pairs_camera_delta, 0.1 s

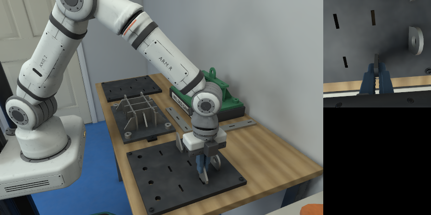R 120 175 659, 3 88 48, 94 -19 29, 6. Base. Camera 527, -3 -88 -48

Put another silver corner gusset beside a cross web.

position x=-1 y=-8 z=-2 rotation rx=+0.0 ry=+0.4 rz=+0.2 grip=-6
